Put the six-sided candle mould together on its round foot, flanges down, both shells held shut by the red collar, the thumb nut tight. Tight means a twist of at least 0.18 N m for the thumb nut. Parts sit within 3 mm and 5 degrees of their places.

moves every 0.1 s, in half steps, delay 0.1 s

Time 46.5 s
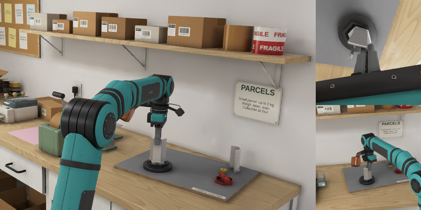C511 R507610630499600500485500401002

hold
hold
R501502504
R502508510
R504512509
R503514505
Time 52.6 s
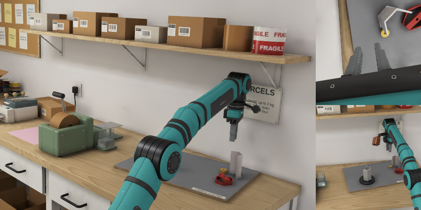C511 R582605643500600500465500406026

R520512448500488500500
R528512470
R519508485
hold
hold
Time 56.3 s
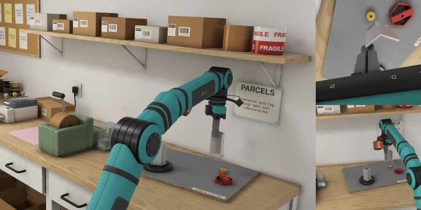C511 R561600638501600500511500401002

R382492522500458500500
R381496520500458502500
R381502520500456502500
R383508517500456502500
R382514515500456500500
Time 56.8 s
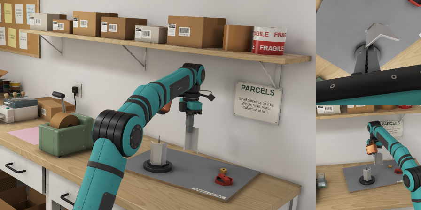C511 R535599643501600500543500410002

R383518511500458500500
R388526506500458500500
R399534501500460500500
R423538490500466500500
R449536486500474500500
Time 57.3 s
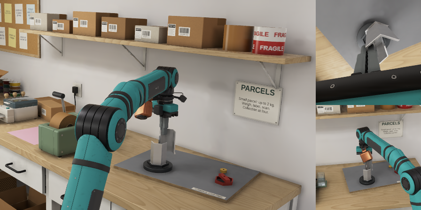C511 R511605646501600500570500428002

R474522486
hold
hold
R501498496
hold
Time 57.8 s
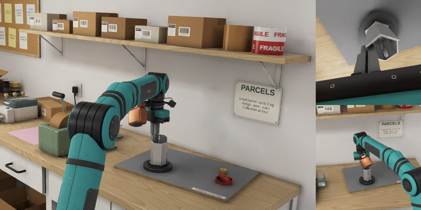C511 R504610645501600500577500437002

hold
R500502492500500502500
R499508486
R499512486
R499510490
R500510494
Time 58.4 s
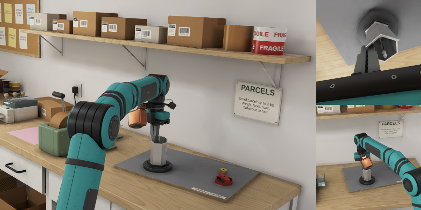C511 R504612643500600501577500437002

R501510496
R499510496
R500508498
hold
hold
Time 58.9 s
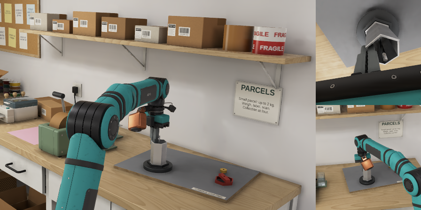C511 R504615643500600501577500437002

hold
R501498496500498500511
hold
hold
hold
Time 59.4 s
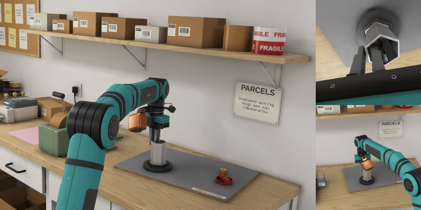C511 R504615643500600500578500437013

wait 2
R500468498
R501438498500502500500
R507410494500506500500
R520406489500510500500
R546424476500516500500
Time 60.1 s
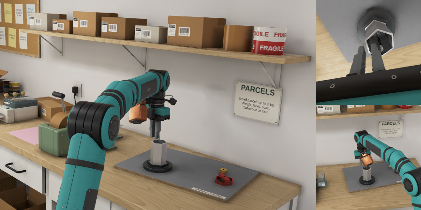C511 R504605642500600500577500436013

R573450463500520500500
R595480451500522500500
R608500446500524500540
R611518443500524500540
R610528444500524500540
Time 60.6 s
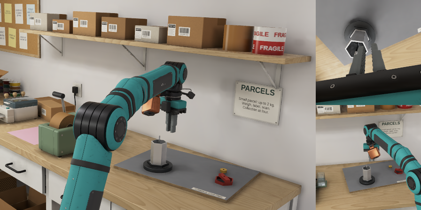C511 R522598634500600500566500425026

R608538444500526500540
R608542446500526498532
R608546446500526498500
R606550446500524498500
R604554447500524500500
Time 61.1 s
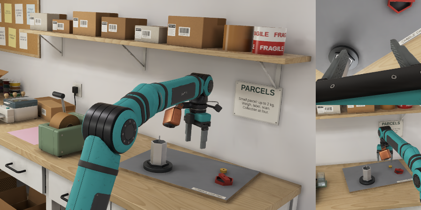C511 R546607623500600500550500413087

R601556450500524500500
R595558453500524500500
R588558455500524498500
R569552464500520498500
R549544473500514498500
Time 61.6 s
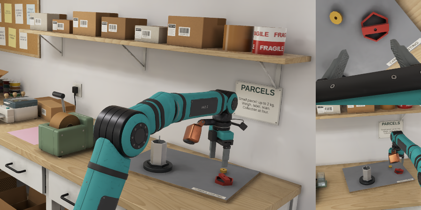C511 R567620613499600500534500406087

R527526485500508500500
hold
hold
hold
hold
R498514500500500498500
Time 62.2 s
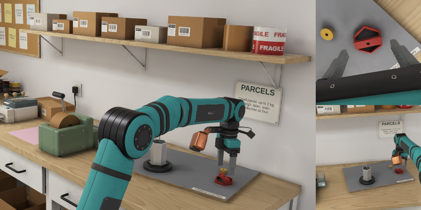C511 R572625610499600500529500404087

R498532500
R498546500
R500548498
R500542498
R500532498
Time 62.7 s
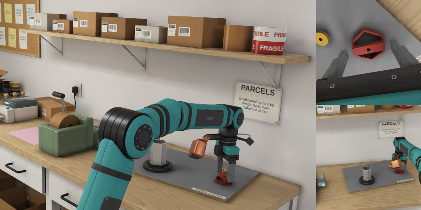C511 R572633610500600500529500404087

R498516499
hold
hold
R500498498502500500460
R500498498500500500460
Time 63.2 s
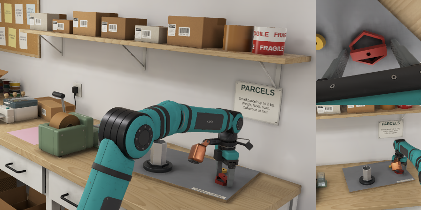C511 R572636610500600500529500404087

R500498498500500500460
R500498498500500500460
R500496498500500500490
R500496498500500500490
R500496500500500500490
hold
R498498499
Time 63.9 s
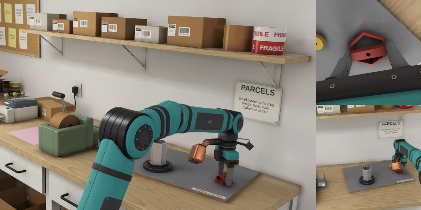C511 R572636610500600500529500404065

hold
hold
hold
hold
R496472501500502500500
R490446502500506500500
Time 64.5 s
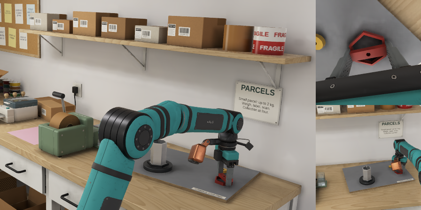C511 R572637610500600500529500404065

R468420512500510500500
R446412522500514500500
R425414531500516500500
R412420537500518500500
R407426540502520500500
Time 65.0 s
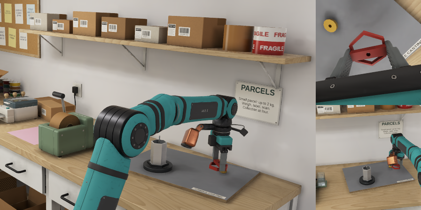C511 R564622614500600500521500402065

R404430543502520500500
R399434542500518500500
R400440544500518500500
R398444544500518500500
R396448545502518501500
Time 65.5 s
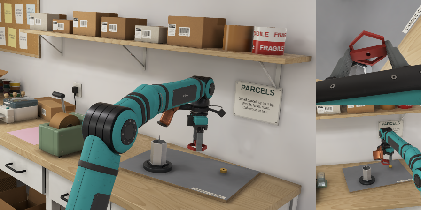C511 R543607623501600499507499400065

R394452545502518501500
R392458546500518502500
R394468545500518500500
R401484541500516500500
R421504532500514502500
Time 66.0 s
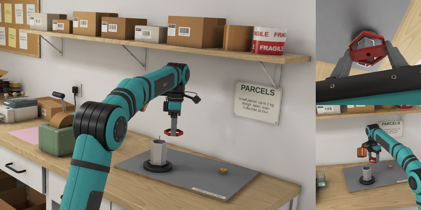C511 R520598634501600499492500400065

R447520520500510502500
R473520509
R490510501502504500500
hold
hold
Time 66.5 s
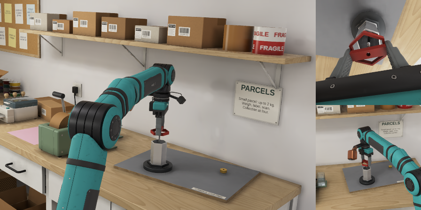C511 R509600639501600499485500401065

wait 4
R501496498
hold
hold
hold
R501508496500500502500
R501520496
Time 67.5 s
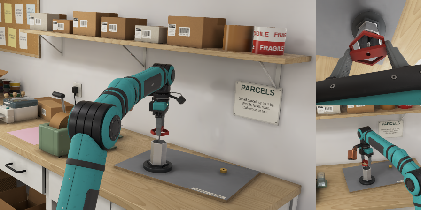C511 R509600639501600500484500401065

R501526496
R499524496
R499518496
R500518498
R500516498
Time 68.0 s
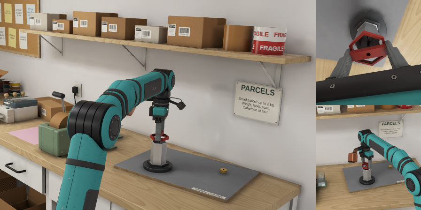C511 R509606638500600500484500401065

R500516498
R499516496
R501516496
R501516498
R501512498
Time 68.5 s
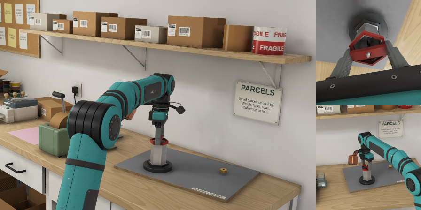C511 R509610639500600500484500401065

hold
R499502496
hold
hold
hold
R501498498500500500514
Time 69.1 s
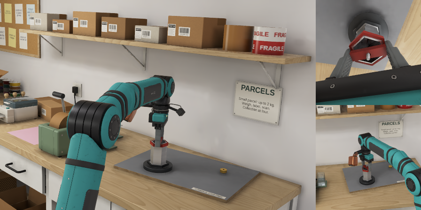C511 R509612638500600500484500401065

hold
hold
hold
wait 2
R500470498
R501446498
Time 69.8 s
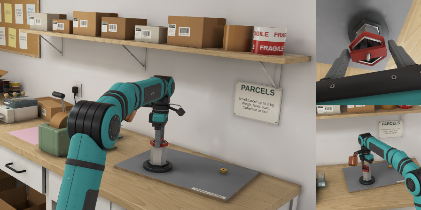C511 R509612639500600500485500401079

R512432497500498500500
R528438495500496500500
R560462493500494500500
R589484492500492500468
R611506491500490500500
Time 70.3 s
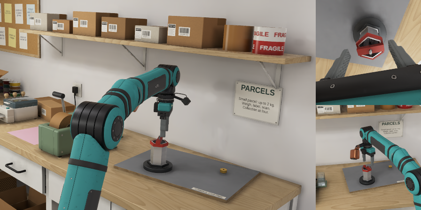C511 R515601638500600500487500401079

R619520489500490500500
R621532488500490500500
R619538489500490498500
R617542489500490498500
R617546489500490498500
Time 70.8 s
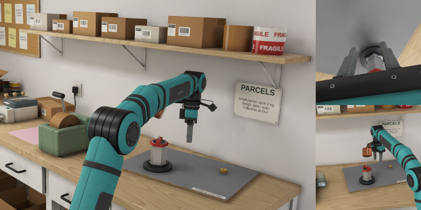C511 R541607636500600500495500400047

R616550487500490500500
R613554488500490500500
R607556490500490500500
R599554492501492498500
R579550493501492498500
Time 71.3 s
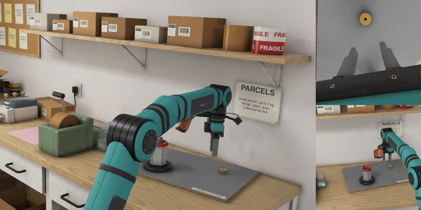C511 R566619635499600500503500400047

R556544492
R530526495
R512512497
hold
hold
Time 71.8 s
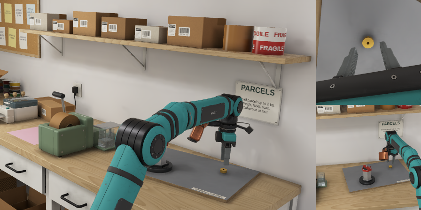C511 R575626634500600500506500400047

hold
R500496498500498500500
hold
R500504498
R498518499
R498532500
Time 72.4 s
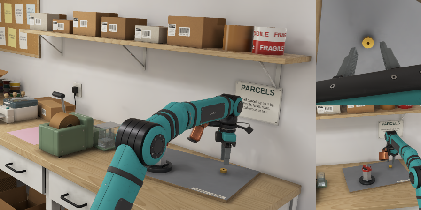C511 R575626634500600500506500400047

R498540500
R500540498
R500532498
R499520496
R500510498
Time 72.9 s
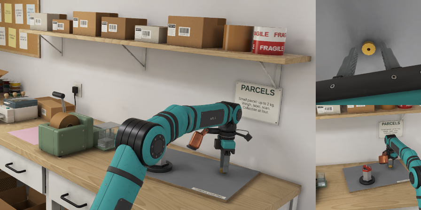C511 R575634634500600500506500400047

hold
hold
R500496498500500500460
R498496499500500500460
R498496499500500500464
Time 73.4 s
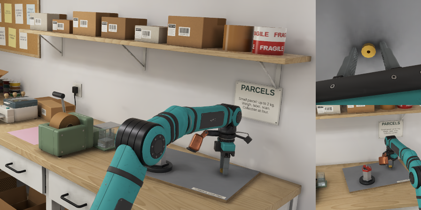C511 R575636634500600500506500400036

hold
hold
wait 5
R494470500500494500500
R485442500500488500500
R459418500500476500500
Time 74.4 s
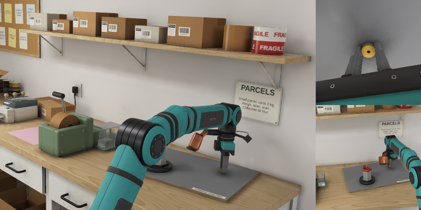C511 R575634634500600500508500400025

R430410501500464500500
R406414505500458500500
R394418506500454500500
R388428506498454500500
R384434507500454500500
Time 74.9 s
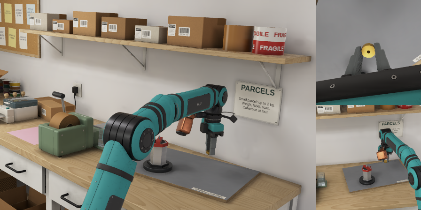C511 R558616635501600500536500407025

R382438507500454500500
R380442508500454502500
R378446506499454502500
R378450506499456502500
R380456506500456500500
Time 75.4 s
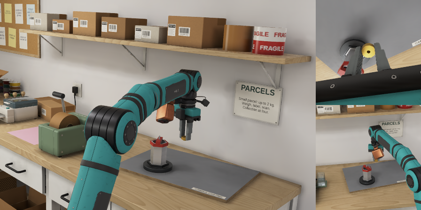C511 R532604637500600499566499425025

R384466507500458500500
R404480504500464500500
R428496502500474502500
R461502500500484502500
hold
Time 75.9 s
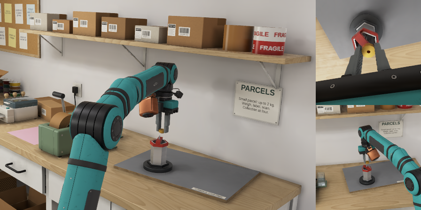C511 R510599639501600499584499445025

R495498497
hold
hold
R500502498
R500508498
R500512498
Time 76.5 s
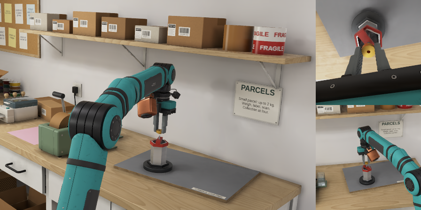C511 R509600639500600499585500447025

R499510496
R501510496
R501510496
R501512498
R500512498
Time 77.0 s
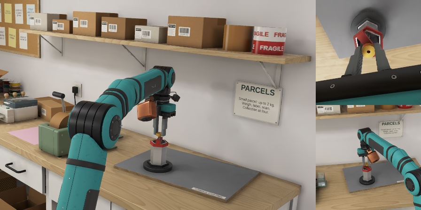C511 R509603639500600499585500447025

R500506498
R500502498500500500500
R500498498
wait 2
R500498498500546500500
R500498498500592500500
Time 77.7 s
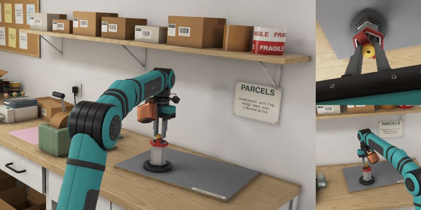C511 R509605639500600499584499446025

R500498498500626500500
R500498498500636500500
R498498499500638500500
R498498499500638500500
R498498499500638500500
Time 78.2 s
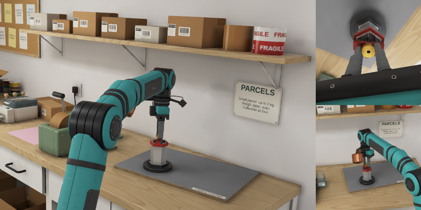C511 R509605639500600499506499400025

R498498499502638500500
R498498500502636500500
R498498500502636500500
R498498500502638500500
R498498500502638500500
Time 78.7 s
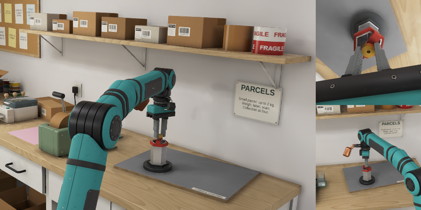C511 R509604639499600499417499444025

R500498500502638500500
R500498502502638500500
R500498502502638500500
R500498502501638498500
R500498502501636498500
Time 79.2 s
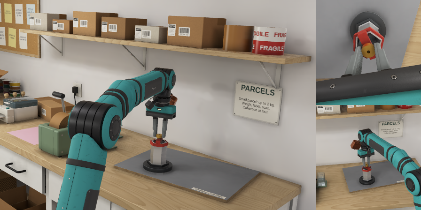C511 R508604639499600500410499544025

R502498500501636498500
R502498500501638498500
R502498500501638498500
R502498500501638498500
R504498499500638498500
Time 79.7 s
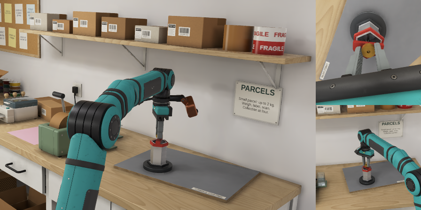C511 R508605639500600501492499600025

R504498499500638500500
R504496499500638500500
R504496499500638500500
R504496499500638500500
R503496497500638500500
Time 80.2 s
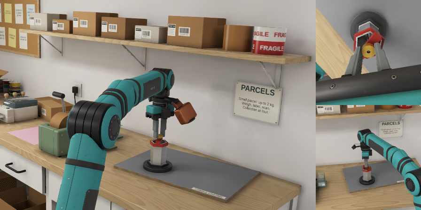C511 R508605639501600500582499557025

R503498497500630500512
R501496498500590500500
R501496498500546500500
hold
R501498496500494500500
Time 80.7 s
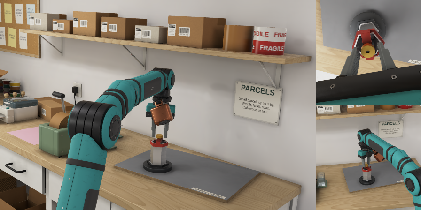C511 R509605639501600500599499489037

R499498496500454500500
R499498496500410500500
R500496498500380500500
R501496498500370500500
R500496498500368500500
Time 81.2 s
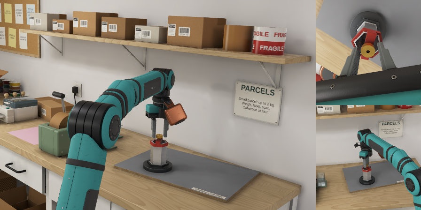C511 R509605639501600500592499540037

R499498496500366500500
R499498496500366500500
R499498496502366500500
R500496498502366500500
R500496498502366500500
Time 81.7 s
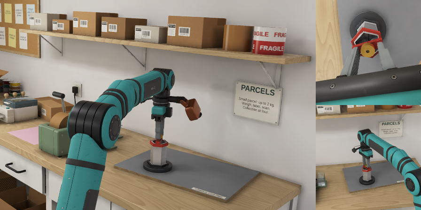C511 R509605639500600500514500599037

R501496498500368500500
R501498496500368500500
R501498496500368502500
R499496496502366501500
R500496498502366501500
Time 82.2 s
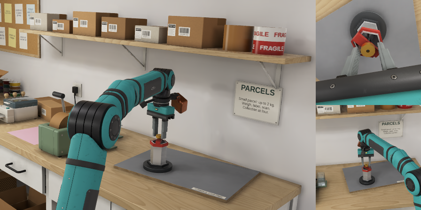C511 R509605639500600500423500564037

R500496498502366501500
R501498496500368500500
R501498496500368500500
R501496496500368500500
R500496498500366502500
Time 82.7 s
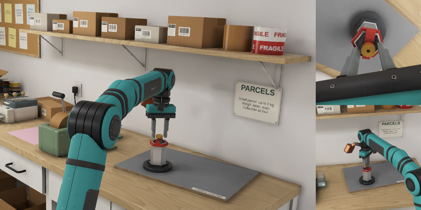C511 R508605639500600500405500467037

R501496498500366502500
R501498498498366500500
R501498496500366500500
R500498498500368500500
R500496498500368500500
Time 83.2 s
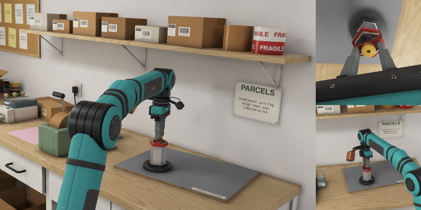C511 R509605639499600500479500402037

R501496498498368500500
R501498498498366500500
R501498496500372500500
R499496496500398500500
R499496496500432498500
